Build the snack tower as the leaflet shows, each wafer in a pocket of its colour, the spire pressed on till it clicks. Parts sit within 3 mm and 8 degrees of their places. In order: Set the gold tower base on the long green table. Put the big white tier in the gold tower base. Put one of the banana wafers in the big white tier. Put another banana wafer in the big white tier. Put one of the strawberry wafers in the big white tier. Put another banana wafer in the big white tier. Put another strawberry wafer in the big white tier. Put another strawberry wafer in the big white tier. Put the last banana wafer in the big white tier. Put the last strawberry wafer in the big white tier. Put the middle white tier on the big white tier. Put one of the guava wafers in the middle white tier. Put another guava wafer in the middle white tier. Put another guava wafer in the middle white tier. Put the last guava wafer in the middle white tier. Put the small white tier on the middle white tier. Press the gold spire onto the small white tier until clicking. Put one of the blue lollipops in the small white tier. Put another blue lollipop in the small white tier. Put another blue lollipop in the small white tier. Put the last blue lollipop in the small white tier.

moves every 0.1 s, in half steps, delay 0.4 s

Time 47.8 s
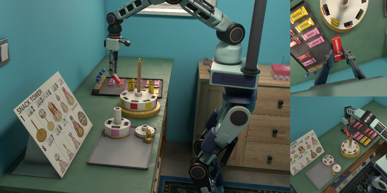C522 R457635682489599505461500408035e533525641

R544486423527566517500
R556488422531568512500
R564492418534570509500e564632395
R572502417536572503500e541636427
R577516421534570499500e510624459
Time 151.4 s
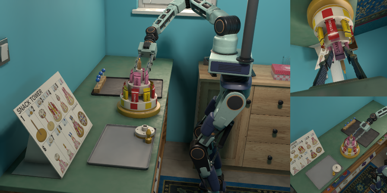C522 R495631676481551416597499477045e565550788

R591496406530450501500
R582506389533446504500
R565514385533442506500
R544522389532444511500
R526528395530446514500
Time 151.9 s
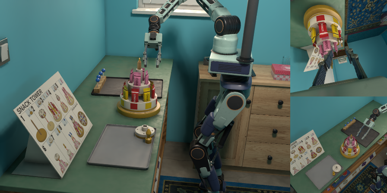C522 R512623674502564423600500502050e564529775

R511532394530446517500
R496536391528446520500
R481542387525444526500
R468550384523444529500
R455554384519448528500
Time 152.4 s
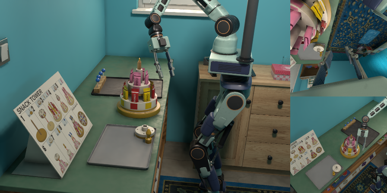C522 R525628645528585455585500553050e541521734

R444556391515450530500
R436558394512452530500
R435556402507458529500
R438550414504462527500
R450540434501470521500
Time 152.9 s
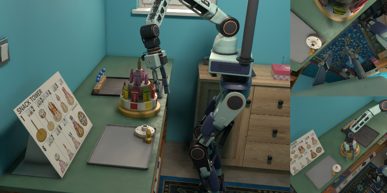C522 R516641614521597490547499588050e532536689

R472522465499482514500
R490508490
hold
hold
hold
